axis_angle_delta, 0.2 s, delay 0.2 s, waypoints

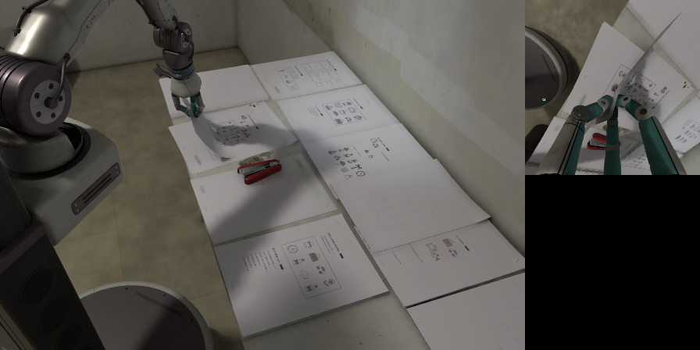R 492 21 97, 17 1 -99, 78 -61 13, 3, tips 0 -6 125, 7 4 125, -8 5 125. Camera -283 -558 776, 65 32 -69, 44 -90 0

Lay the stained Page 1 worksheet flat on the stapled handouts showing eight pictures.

position: 0.1 -0.2 0.2; rotation: 0.01 1.00 0.05 0.2; gripper: 0.0; thumb: 0.0 0.9 -0.4; index: -1.0 -0.6 -0.5; middle: 1.0 -0.6 -0.5
